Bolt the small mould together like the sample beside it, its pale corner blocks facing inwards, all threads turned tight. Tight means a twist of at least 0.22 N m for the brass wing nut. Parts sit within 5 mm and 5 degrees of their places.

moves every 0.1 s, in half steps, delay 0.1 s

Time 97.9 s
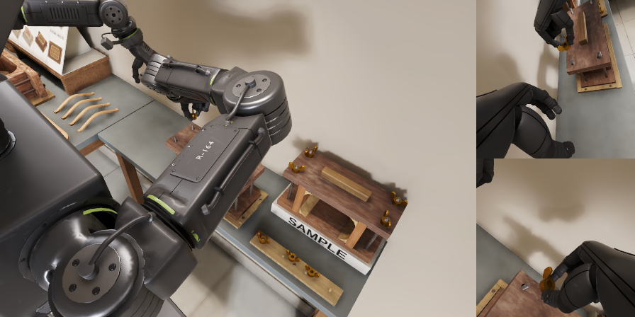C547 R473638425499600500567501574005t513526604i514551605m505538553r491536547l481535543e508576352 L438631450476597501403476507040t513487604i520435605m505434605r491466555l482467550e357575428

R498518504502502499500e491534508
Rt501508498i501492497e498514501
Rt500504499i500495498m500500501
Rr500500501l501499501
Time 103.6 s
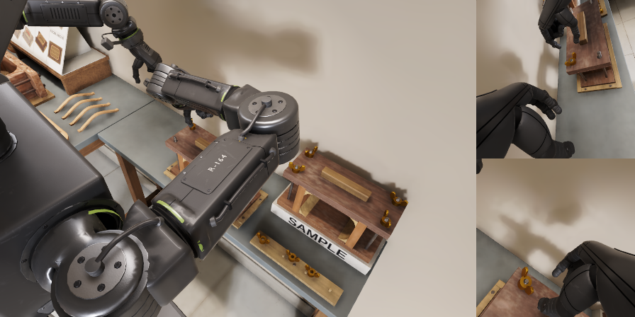C547 R478640420496600505566499575021t512516605i513562605m506537562r492534555l482533550e515582348 L438631450476597501403476507040t513487604i520435605m505434605r491466555l482467550e357575427

R585496393497480499500e576430404
R584500391497480499500e579454390
R584500391497480499500
R584500391497480499500
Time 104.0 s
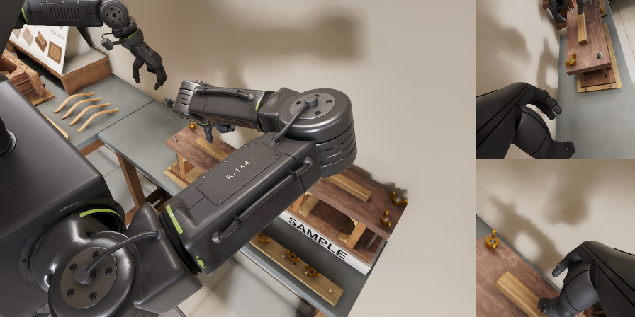C547 R492638403496600504557499582021t512516605i513562605m506537562r492534555l482533550e528569332 L438631450476597501403476507040t513487604i520435605m505434605r491466555l482467550e357575427

R585500393497478499500
R587500391497478499500
R584500391497478499500
R584502391499480498500
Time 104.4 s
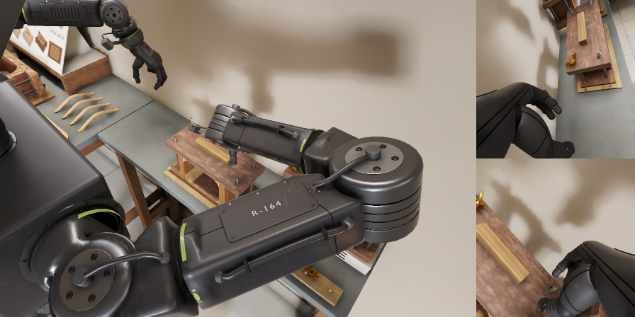C547 R507638385497600503546499589021t512516605i513562605m506537562r492534555l482533550e540569309 L438631450476597501403476507040t513487604i520435605m505434605r491466555l482467550e357575427

R584504394499480498500
R583516396499480498500
R581530400499480498500
R576550404499480498500e482554369
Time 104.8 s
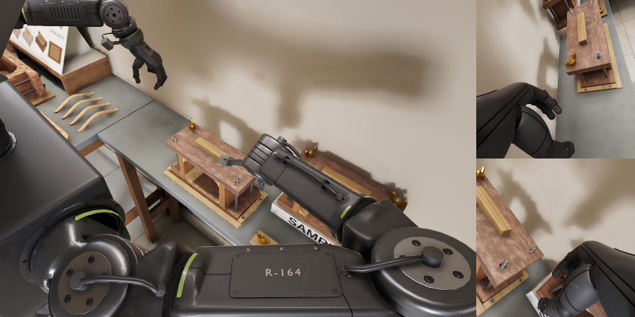C547 R521640367497600502535499594021t512516605i513562605m506537562r492534555l482533550e543572281 L438631450476597501403476507040t513487604i520435605m505434605r491466555l482467550e357575427

R573562410498480497500e477560386
R572572413498478497500e472560401
R572574413498478497500e471550414
R572574413499480498500e467538426
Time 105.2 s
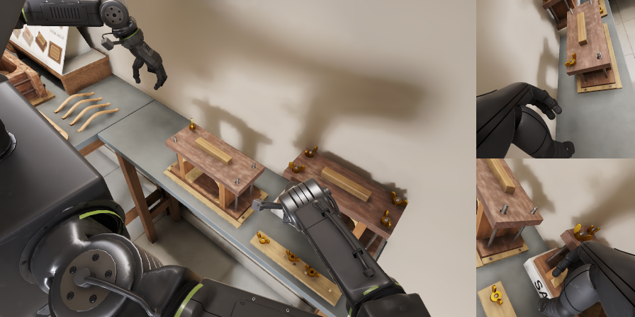C547 R534651351498600501523500597021t512516605i513562605m506537562r492534555l482533550e540582260 L438631450476597501403476507040t513487604i520435605m505434605r491466555l482467550e357575427

R571574414501480497500e469528441
R567578419501482497500e477524460
R557582430500482496500
R543576449
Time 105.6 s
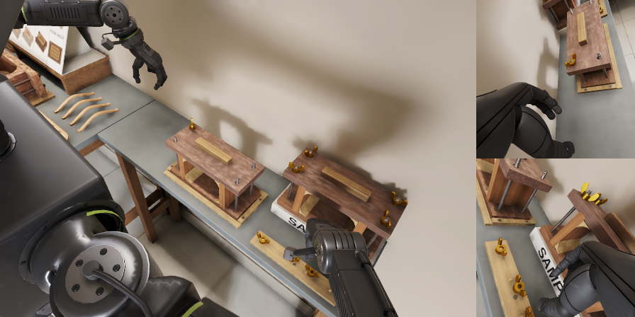C547 R546664337498600501512499599021t512516605i513562605m506537562r492534555l482533550e534588248 L438631450476597502403476507040t513487604i520435605m505434605r491466555l482467550e358575428

R524566470
R511544488499496498500
R501522497
R499506498
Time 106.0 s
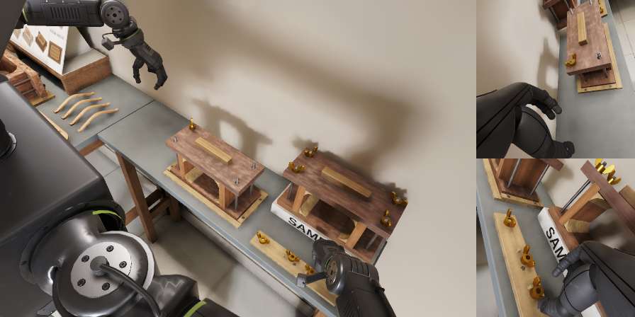C547 R550675332499600500507500600021t512516605i513562605m506537562r492534555l482533550e534590249 L439631450476597502403475507040t513487604i520435605m505434605r491466555l482467550e358575428

hold
hold
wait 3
R497500502
hold
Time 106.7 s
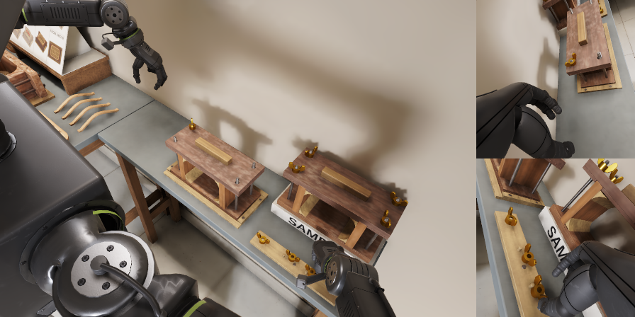C547 R550675332500600500507500600021t512516605i513562605m506537562r492534555l482533550e535590249 L439631450476597502403475507040t513487604i520435605m505434605r491466555l482467550e358575428

hold
R497498499
hold
hold
R500516500
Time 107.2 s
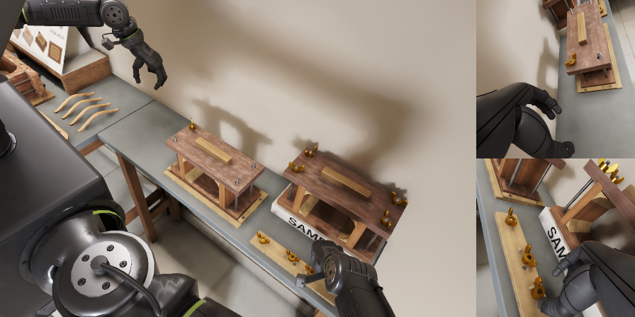C547 R550675332500600500507500600021t512516605i513562605m506537562r492534555l482533550e535590249 L439631450476597502403475507040t513487604i520435605m505434605r491466555l482467550e358575428

R501532502t500503500i500498500
R501544502t500505500i500496500e510518522
R500542500t500505500i500496500
R499530498t500505500i500496500
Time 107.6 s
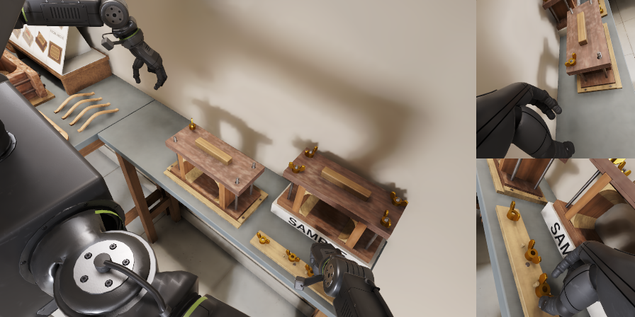C547 R550681333499600500507500600016t512519605i513560605m506537562r492534555l482533550e536591252 L439631450476597502403476507040t513487604i520435605m505434605r491466555l482467550e358575428

R499514498502502499500t500504500i500496500
R499504498t500504500i500496500
Rt500504500i500495500
Rt500504500i500495500
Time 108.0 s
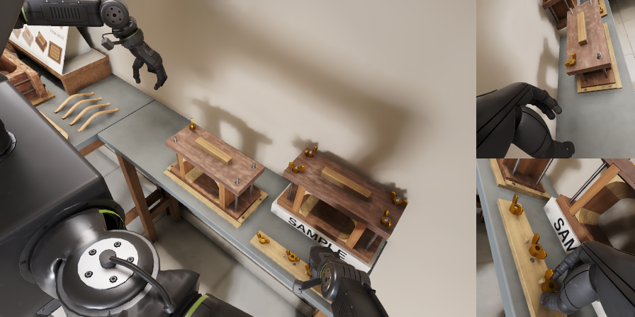C547 R550683333500600500508500600009t513524605i513555605m506537562r492534555l482533550e537593253 L438631450476597502403476507040t513487604i520435605m505434605r491466555l482467550e358575428

Rt500505500i500495500
Rt500504499i500497499
Rt501510497i501492497m500500499r500500498l500500499
Rt501514495i502488495m500500497l501500498
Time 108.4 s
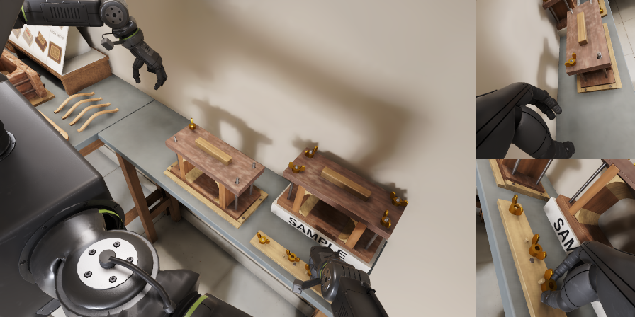C547 R550683333500600500508500600007t512525605i513553606m506537562r492534555l482533550e537593253 L438631450476597502403476507040t513487604i520435605m505434605r491466555l482467550e358575428

Ri502488496r500500497
R499498498t501514496i502487496m500500497l501500498
R499492498m500500497r500500498l500500498
R499476498t502513496r500500498l500500498
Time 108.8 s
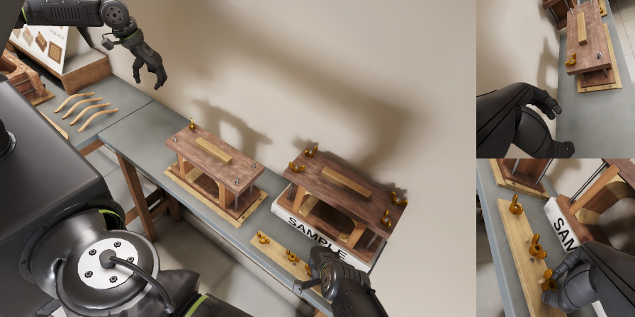C547 R550683333500600500508500600005t512527604i513552605m506537558r492534552l483533547e537593253 L439631450476597502403475507040t513487604i520435605m505434605r491466555l482467550e358575428

R497454502
R486426511500502500500m500500498r500500498l500500498
R476406525500506500500
R457400544500510500500m500500498r500500498l500501498
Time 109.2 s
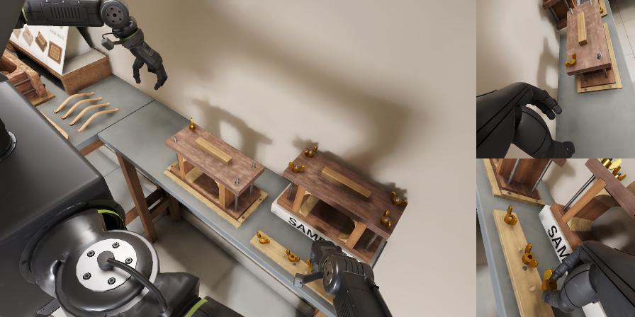C547 R549675334500600501508500600005t512527604i513552605m506537556r492534550l482533545e535592250 L439631450475597502403475507040t513487604i520435605m505434605r491466555l482467550e358575428

R443406563500516500500
R433412574500518500500m500500498r500501499
R431416580500520500500
R429416579500520500500e532482568
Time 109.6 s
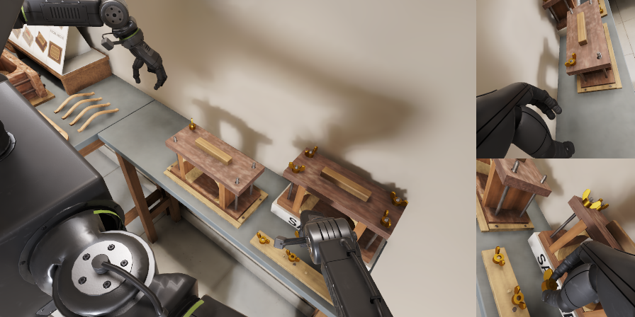C547 R540659344500600500517500599005t512527604i513552605m506537554r492534548l482534544e535589250 L438631450476597502403475507040t513487604i520435605m505434605r491466555l482467550e358575428

R428418580501522502500m500501499r500501499l500501499
R427418578501522502500
R423424580501522502500
R417438582500520500500
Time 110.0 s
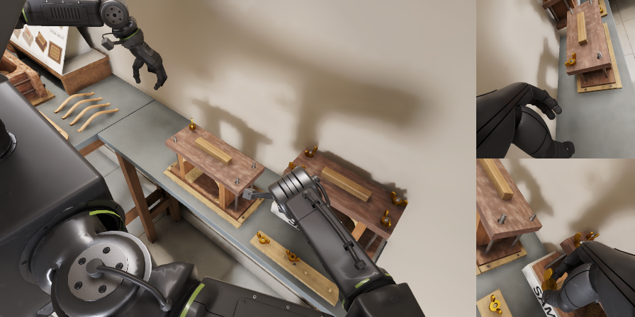C547 R528645358500600500530500595006t512527604i513552605m506538553r492535547l482535543e541586262 L439631450475597502403475507040t513487604i520435605m505434605r491466555l482467550e358575428

R408456583500520500500r499501499
R401474583500520500500e508486657
R397488583501520502500e495478665 Le500504500
R394496583501520502500e478456669
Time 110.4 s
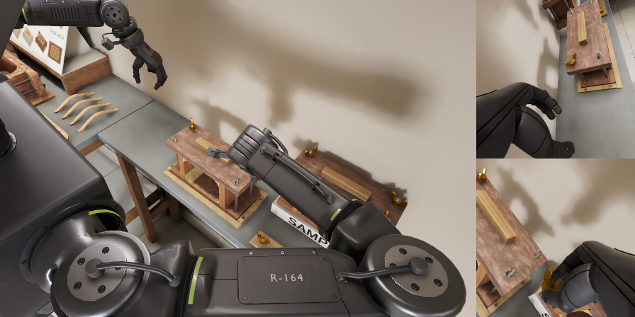C547 R513638373500600500541500591006t512527604i513552605m506538552r491536547l482535543e545583285 L439631450475597502403475507040t513487604i520435605m505434605r491466555l482467550e358575428

R393498581501520502500e457438670
R393496581500520500500e432424672
R394496580500520500500e412418662
R394498580500522500500e392418650
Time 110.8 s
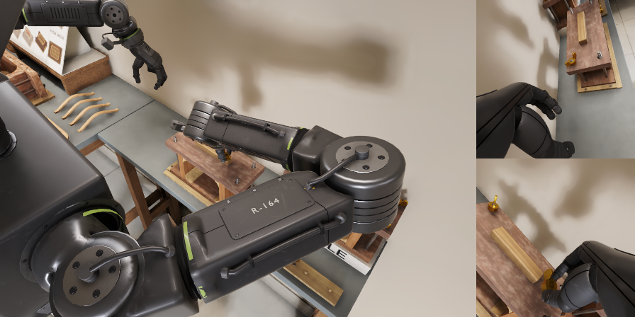C547 R495638388499600500552501586006t512527604i513552605m506538552r491536547l482535543e539574314 L438631450475597502403475507040t513487604i520435605m505434605r491466555l482467550e357575428

R394498580500522500500e378430636
R396496582502520499500e379456619
R397498581503520501500e392504603
R400502577503518501500e412550588
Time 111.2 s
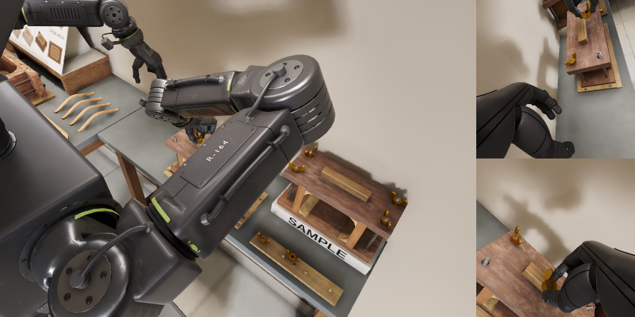C547 R477637402500600499562500578006t512527604i513552605m506538552r491536547l482535543e519562339 L438631450476597501403476507040t513487604i520435605m505434605r491466555l482467550e357575428

R409508569501518502500e416558576
R433520548501512502500e438554555
R462530527e460540533
R484526508
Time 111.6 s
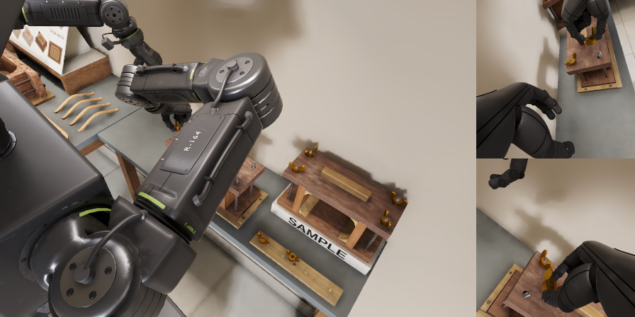C547 R462640414499600499570501572006t512527604i513552605m506538552r491536547l482535543e504569352 L438631450476597501403476507040t513487604i520435605m505434605r491466555l482467550e358575428

R497514499
hold
hold
hold
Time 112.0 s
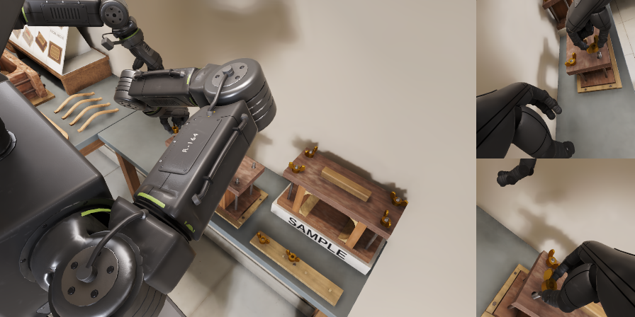C547 R461642414499600500570501572006t512527604i513552605m506538552r491536547l482535543e503572354 L438631450476597501403476507040t513487604i520435605m505434605r491466555l482467550e358575428

hold
Rt503513496
hold
R501498494
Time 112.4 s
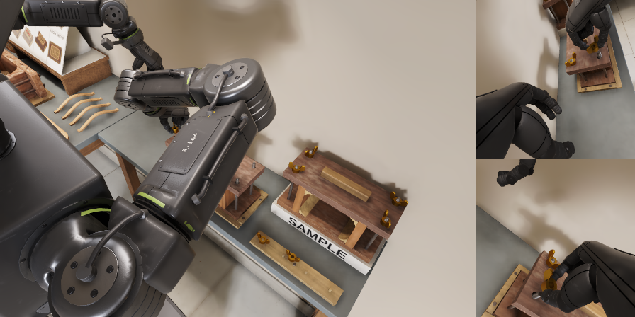C547 R461642415499600500570500572006t513527604i513552605m506538552r491536547l482535543e503572354 L438631450476597501403476507040t513487604i520435605m505434605r491466555l482467550e357575428

hold
hold
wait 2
R501502494502500499500
R499506491503500498500
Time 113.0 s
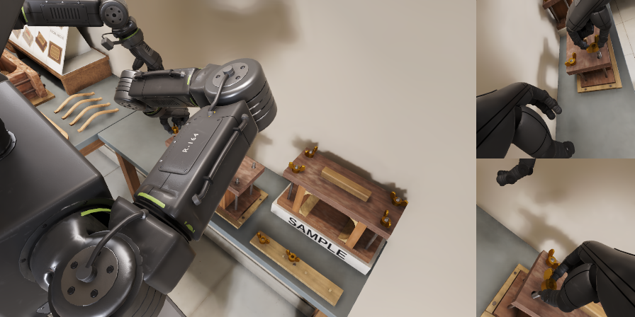C547 R461642414499600500570500572006t513526604i513552605m506538552r491536547l482535543e503572354 L438631450476597501403476507040t513487604i520435605m505434605r491466555l482467550e357575428

R498510489506500498500
R496510491506500498500
R497510492
R500510496
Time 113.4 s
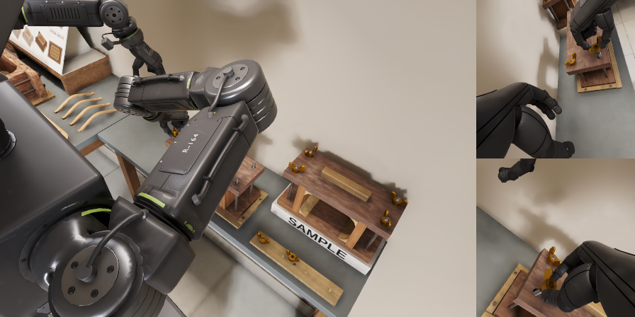C547 R461644413500600503570498572006t513526604i513552605m506538552r491536547l482535543e503573354 L438631450476597501403476507040t513487604i520435605m505434605r491466555l482467550e357575428

R500510496
R501508497
R500506496
R501506497
